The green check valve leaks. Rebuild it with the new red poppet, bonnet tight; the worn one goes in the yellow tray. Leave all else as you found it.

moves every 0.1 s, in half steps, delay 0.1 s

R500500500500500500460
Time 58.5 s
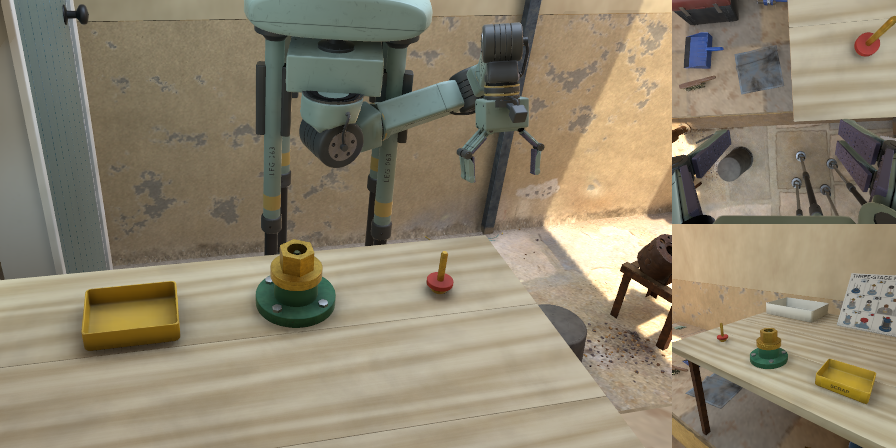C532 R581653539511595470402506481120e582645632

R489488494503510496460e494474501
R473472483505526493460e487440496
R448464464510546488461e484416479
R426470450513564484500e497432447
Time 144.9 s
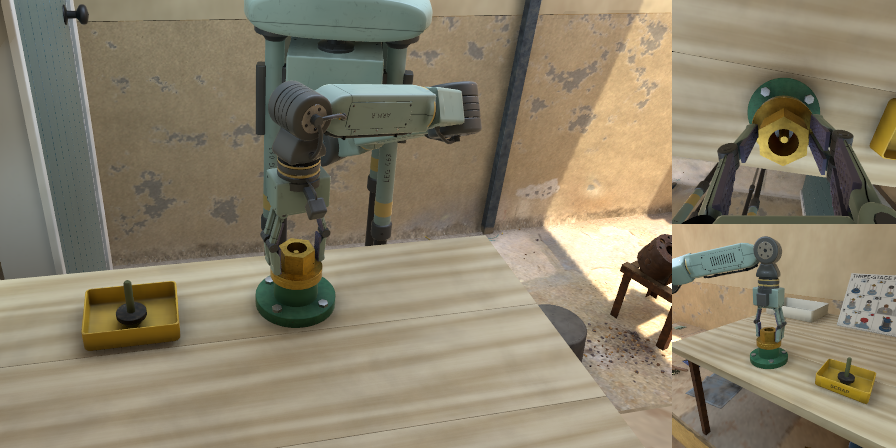C532 R488659477500600500408500460065e553619536

R500500500500500500460
R500500500500500500460
R500500500500502500460
R500500500500502500460
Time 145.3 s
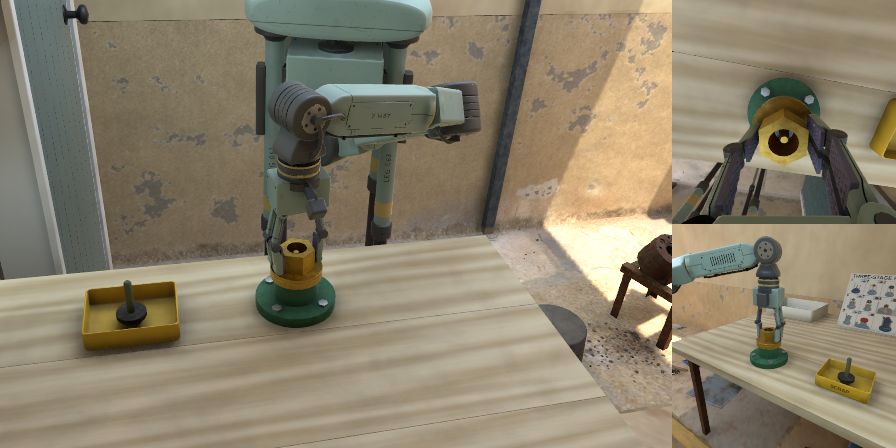C532 R488659477500600500408500460053e553619536

R500500500500500502490
R500500500500500502490
R500500500500526500490
R500500500500568500500
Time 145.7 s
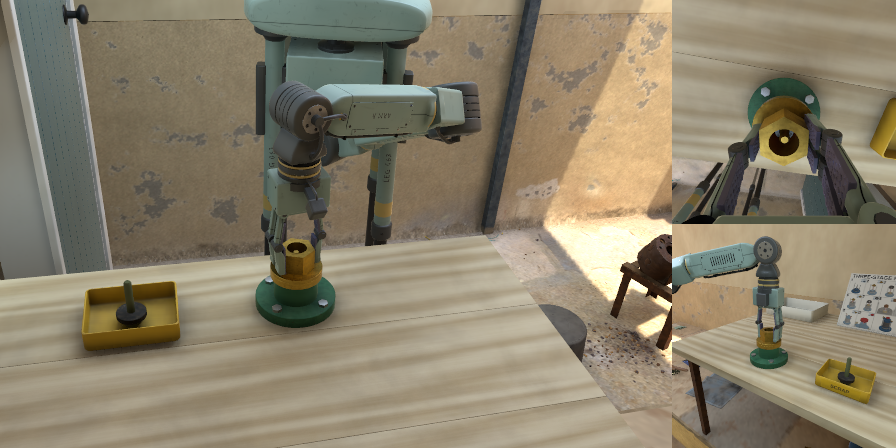C532 R488659477500600500408500461050e553619536

R500500500500596500500
R500500500500606500500
R500500500500606500500
R500500500500606500500
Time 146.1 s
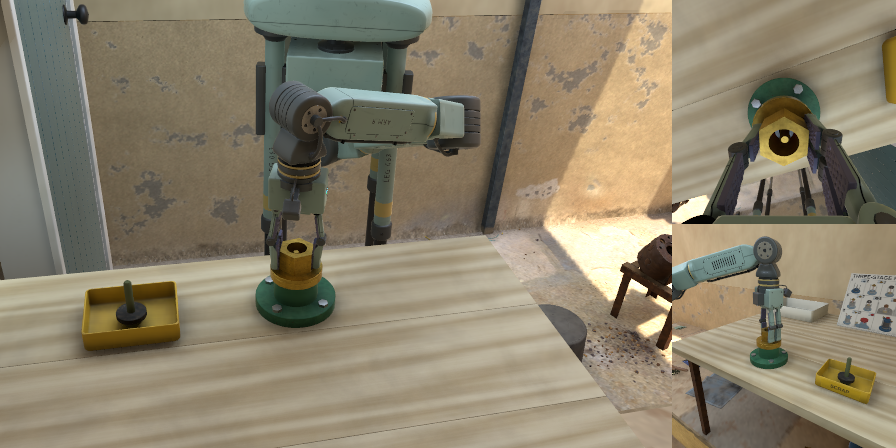C532 R488659477500600500402500519050e553625533

R500500500500608500500e501516492
R500500500500606500500e501508496
R500500500500608500500e500498500
R500500500500608500500e500498502
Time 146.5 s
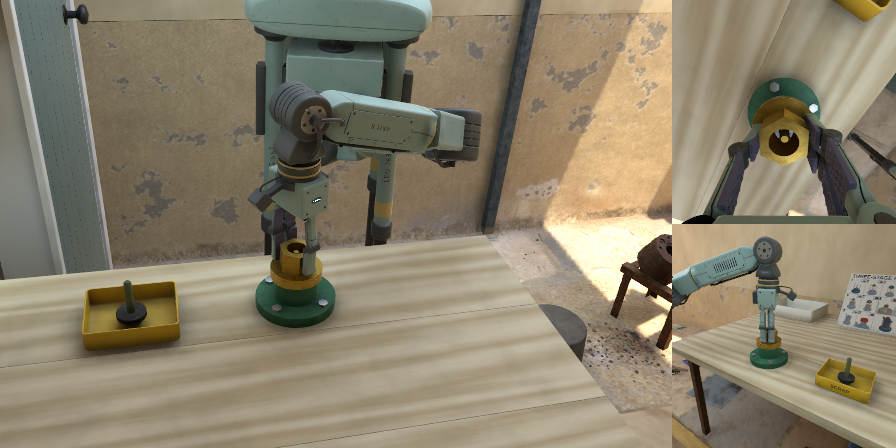C532 R488659477500600500441500580050e553629531

R500500500500606500500e500502500
R500500500500608500500e500498502
R500500500500608500500
R500500500500610500500e500494502
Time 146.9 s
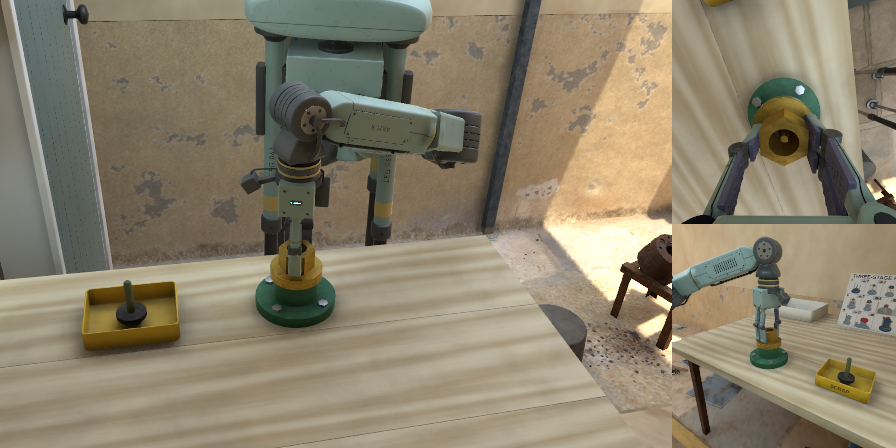C532 R488659477500600500513500599050e553629531

R500500500500608500500e502498502
R500500500500606500500e500504498
R500500498500606500500e500500500
R500500498500606500500
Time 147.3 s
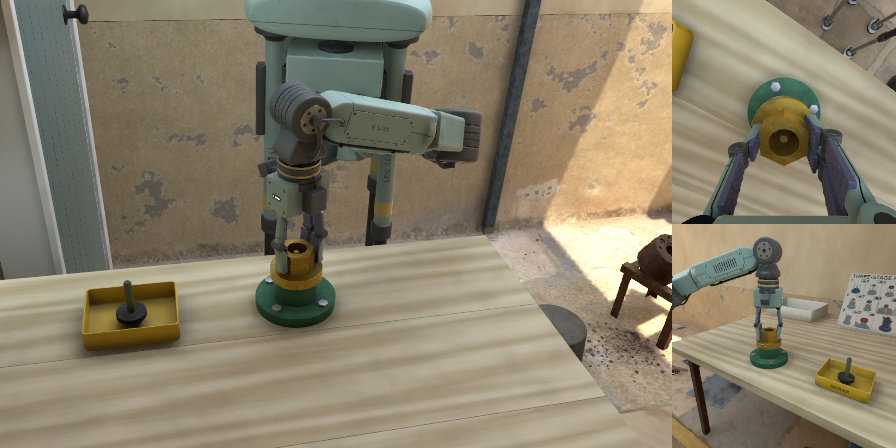C532 R488659477500600500578500562050e554630531

R500500498500608500500e500496502
R500500498500606500500e500498502
R500500498500608500500
R500500498500606500500e500520490
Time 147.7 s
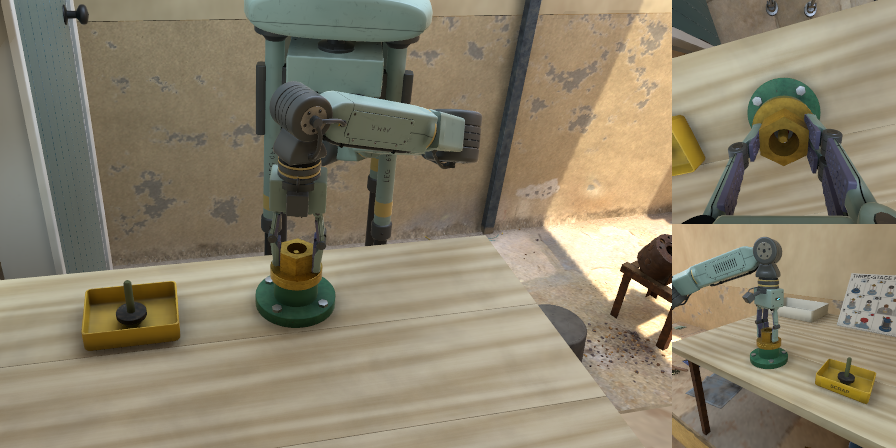C532 R488659477500600500600500491050e554629531

R500500500500580500500e501506496
R500500500500538500500
hold
hold
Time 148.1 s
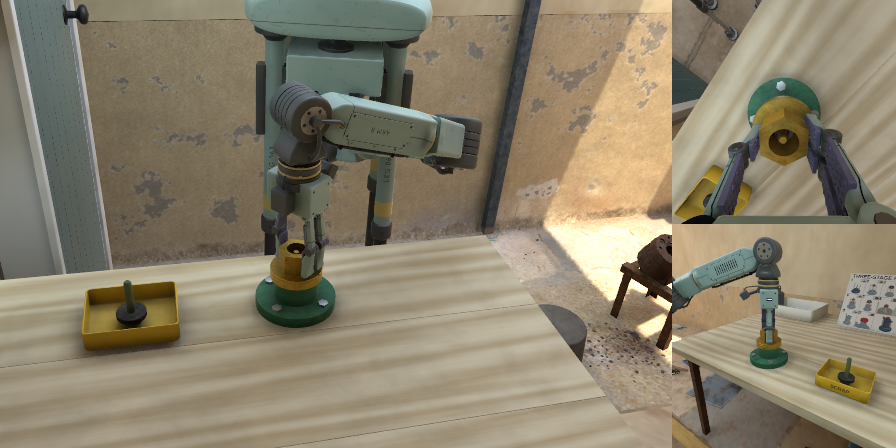C532 R488659477500600500580500440050e553631530

R500498500500500500515
hold
R498500500
hold
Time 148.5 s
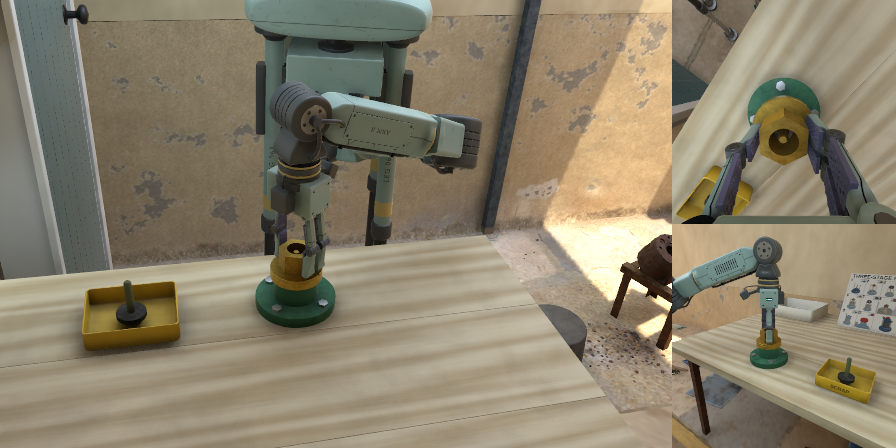C532 R488659477500600500580500440058e553631530

R500500500500490500500
R502500500500454500500
R500500500500416500500
R500500500500396500500
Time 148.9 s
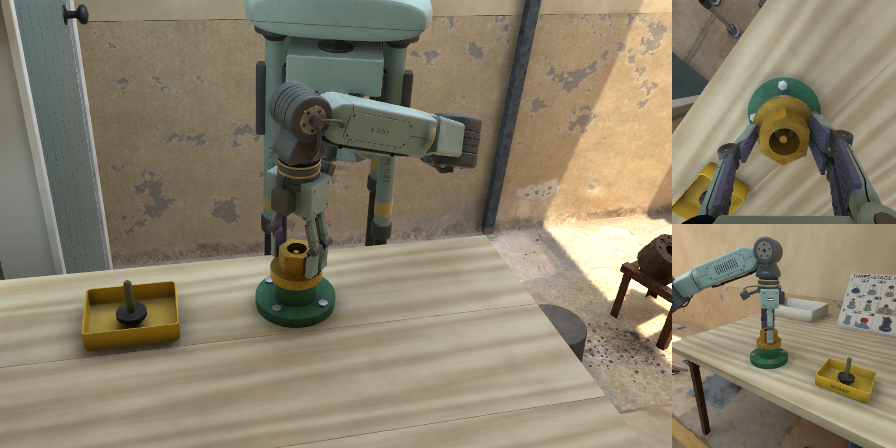C532 R488659477500600500587500450065e553631530

R500500500500394500500
R500500500500394500500e500464522
R500500500500392500500
R500498500500392500500e498480512
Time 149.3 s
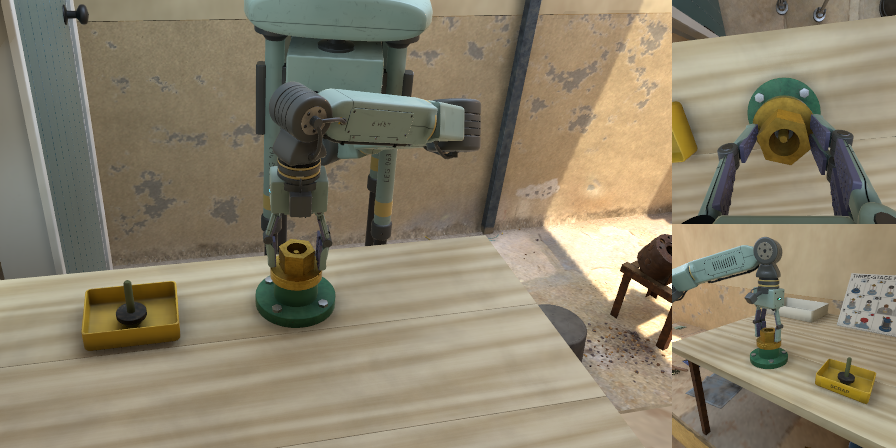C532 R488659477500600500595500532065e553622535

R500498498500394500500e501492506
R500500500500392500500e501494504
R500500500500392500500e501496504
R500500500500392500500e502500502
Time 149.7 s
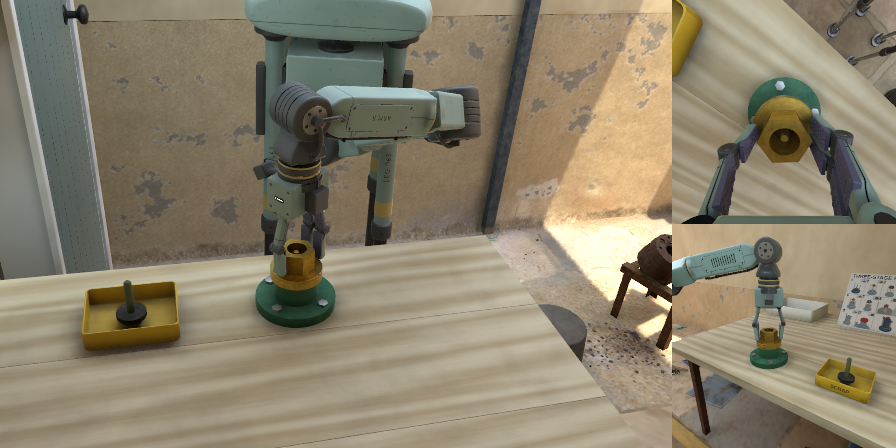C532 R488659477500600500555500583065e553621536

R500500500500394500500e502504500
R500500500500392500500e500500500
R500500500500392500500e500500500
R500500500500392500500e500500500
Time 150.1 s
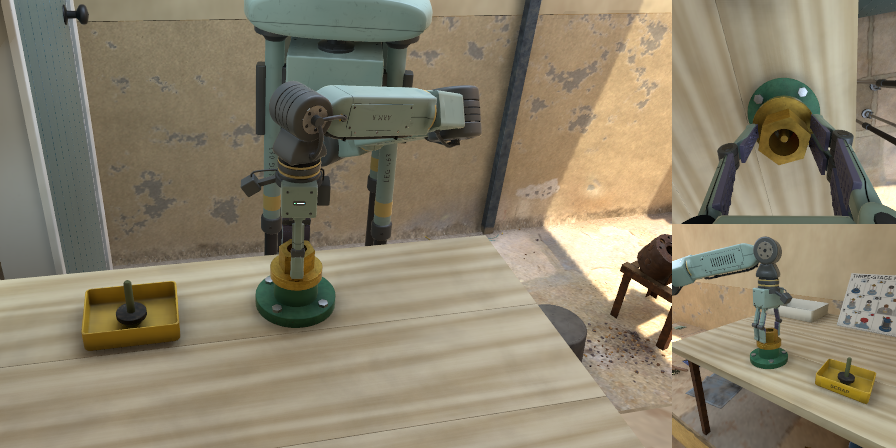C532 R488659477500600500483500598065e553621536

R500500500500392500500e502504498
R500500500500394500500e502502500
R500500500500394500500e500502500
R500500500500394500500e500500500
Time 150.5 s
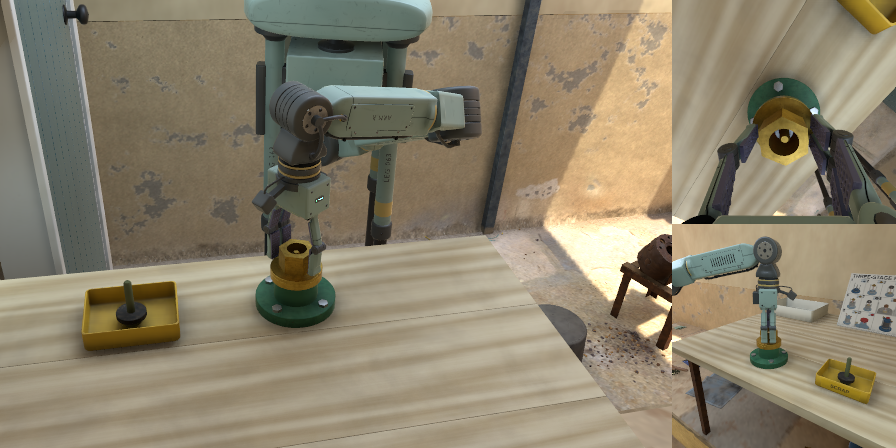C532 R488659477500600500414500551065e553621536

R500500500500392500500e500502498
R500500500500394500500
R500500500500402500500e498502498
R500500500500438500500
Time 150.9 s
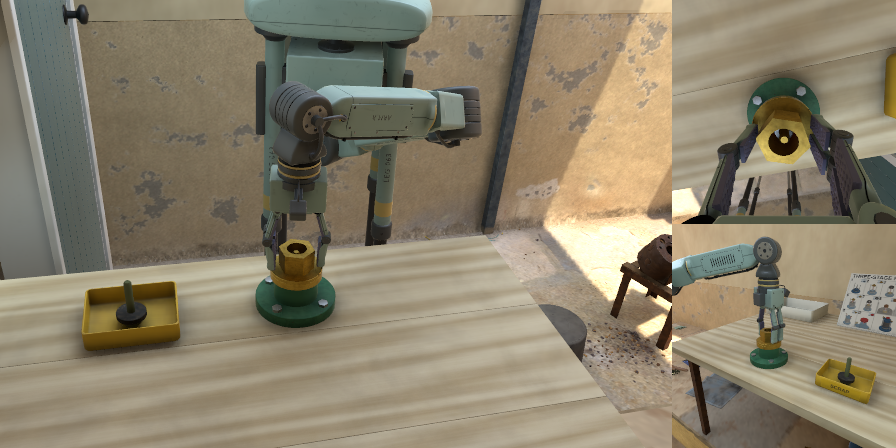C532 R488659477500600500402500478065e553620536

hold
hold
R500498502500500500460
R500500500500500500460
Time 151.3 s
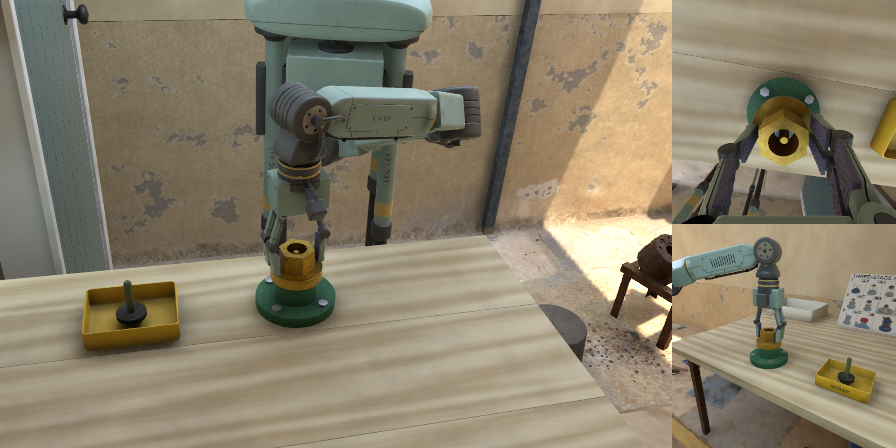C532 R488659477500600500408500461065e553621536

R500500500500500500460
R500500500500500500460
R500500500500500500460
R500500500500500500490
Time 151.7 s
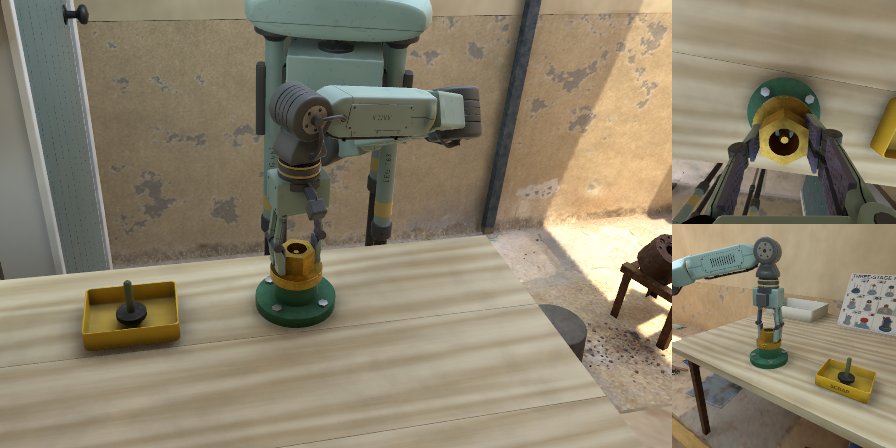C532 R488659477500600500408500461050e553621536

R500500500500502500490
R500500500500528500490
R500500500500572500500
R500500500500602500500e504540478
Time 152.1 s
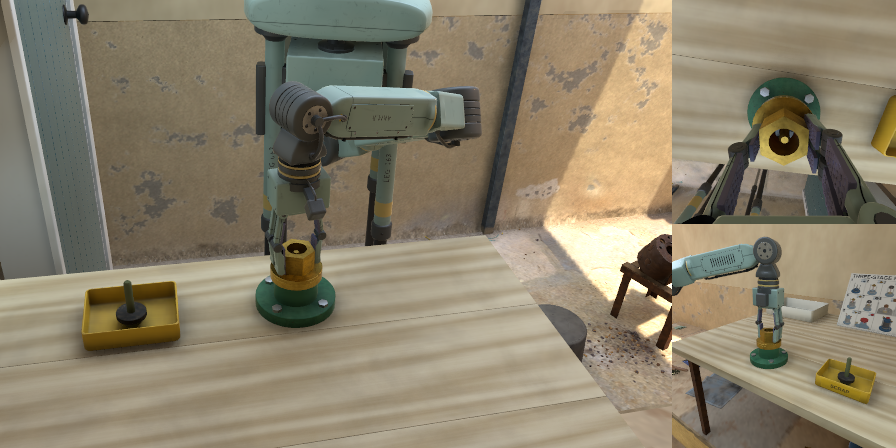C532 R488659477500600500406500467050e553621535

R500500500500610500500
R500500500500612500500
R500500500500614500500e499510494
R500500500500616500500
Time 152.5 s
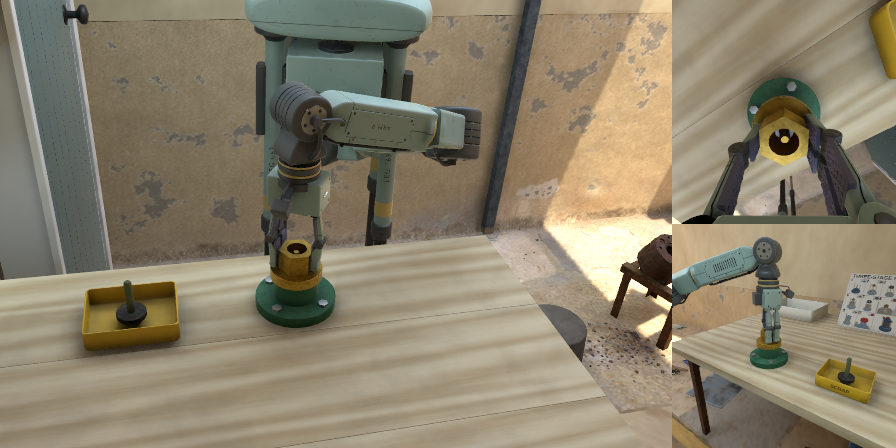C532 R488659477500600500413500550050e554629531

R500500500500614500500e500494502
R500500500500614500500e500498500
R500500500500612500500e500496502
R500500500500614500500e500502500
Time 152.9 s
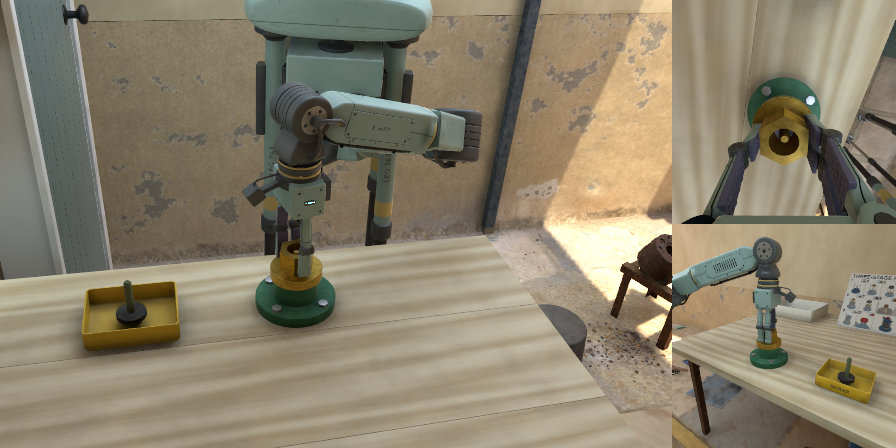C532 R488659477500600500466500594050e554629531

R500500500500612500500e498504498
R500500500500614500500e500496502
R500500500500614500500
R500500500500612500500e502498502
